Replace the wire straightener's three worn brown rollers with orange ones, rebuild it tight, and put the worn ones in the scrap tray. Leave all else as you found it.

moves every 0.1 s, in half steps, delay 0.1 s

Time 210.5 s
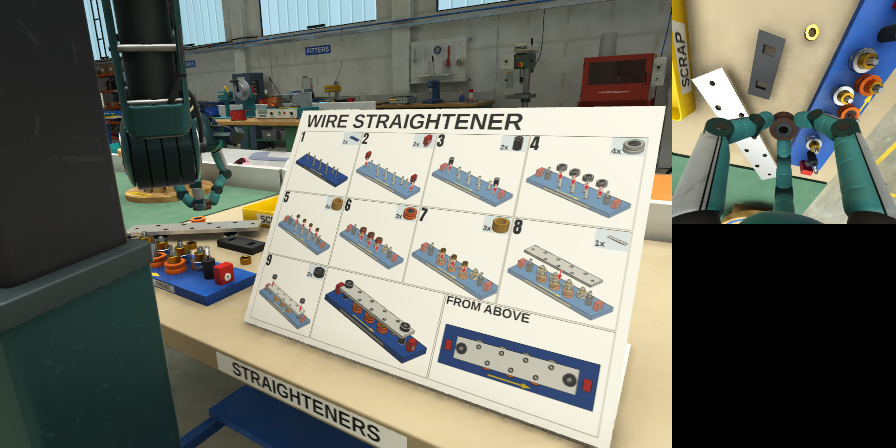C516 R433548469499600499422499437028t500477652i519511651m480511652e440516401

R590500562502518498500
R590500562500518500500
R588500562500520500500
R588498562502520498500
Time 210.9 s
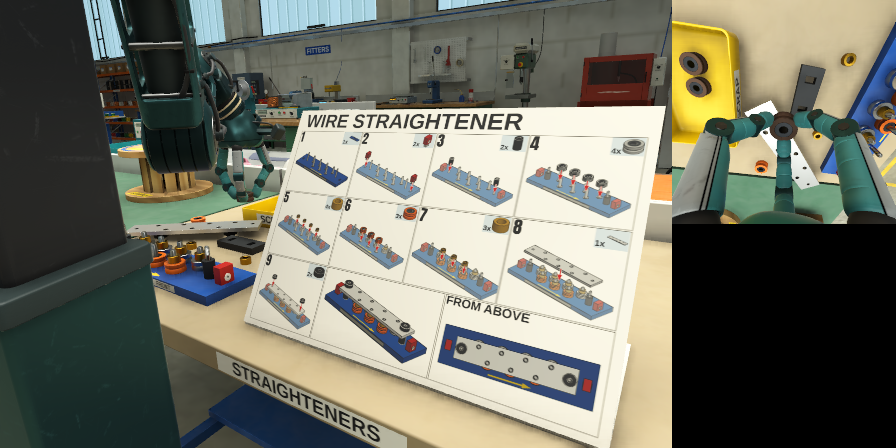C516 R451548481499600499415499448028t500477652i519511651m480511652e444513411

R588498562502520498500
R588498562502518498500
R588498562500518498500
R586500560500518498500
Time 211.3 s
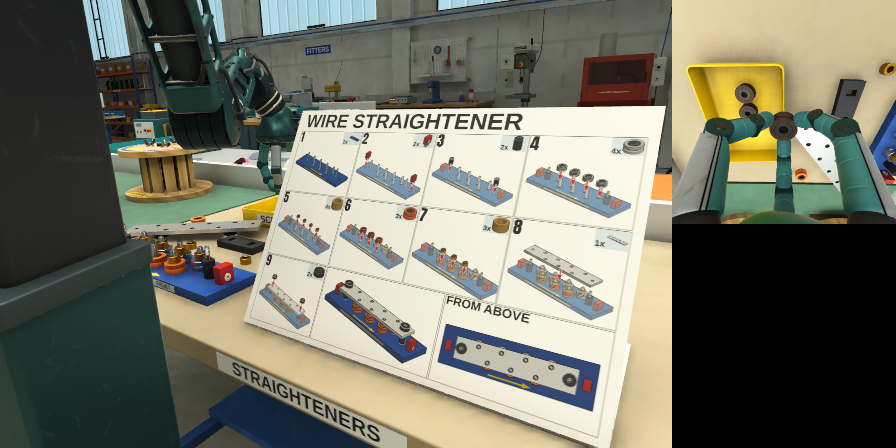C516 R469548494499600499408499460028t500477652i519511651m480511652e450506424

R580500557502518498500
R562502543502514498500
R539502527502508500500
R517502512
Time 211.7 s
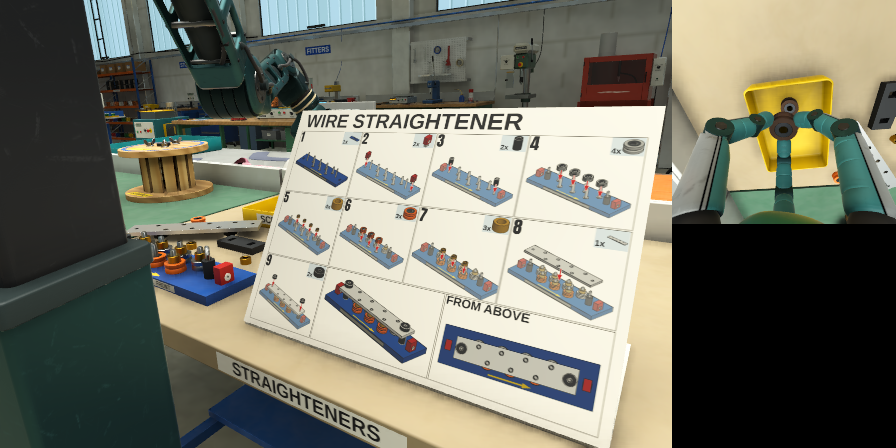C516 R485548505499600499404499472028t500477652i519511651m480511652e457497436

hold
hold
R498498500500500498500
R500500500
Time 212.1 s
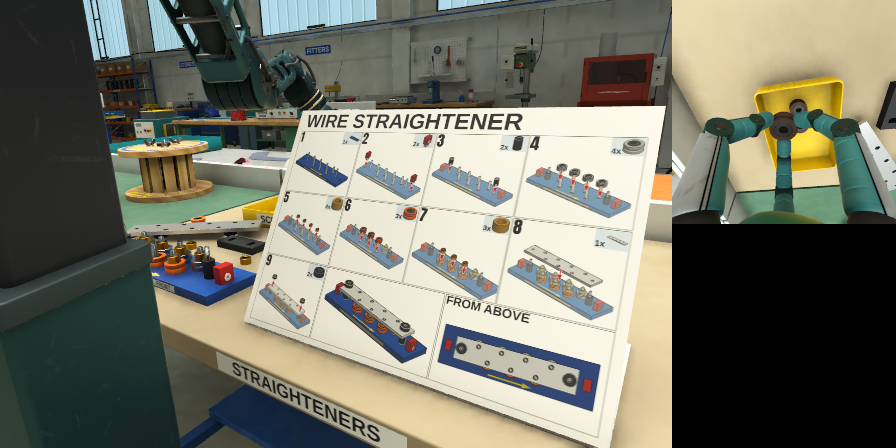C516 R488548507499600500404499473028t500477652i519511651m480511652e459495437

B500500504
B500500515
B500500531
R496498500 B500500547
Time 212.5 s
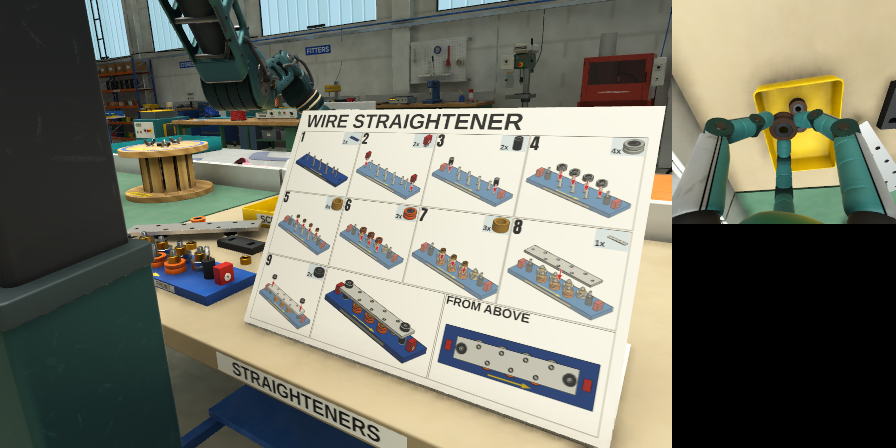C516 R486548507500600500404500471028t500477652i519511651m480511652e457495438

B500500560
R494500501 B500500570
B500500575
B500500575
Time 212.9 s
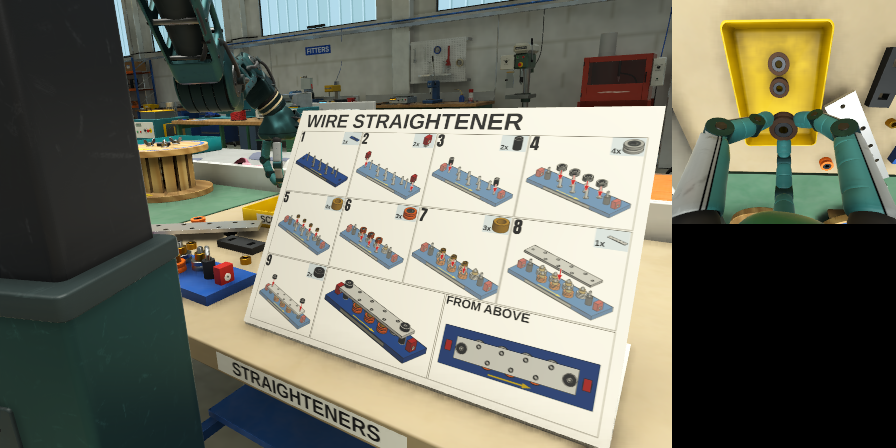C516 R462548513500600500410500457028t500477652i519511651m480511652e445495439

B500500571
Ri484491492m518489490 B500500563
B500500552
R502498500 B500500537
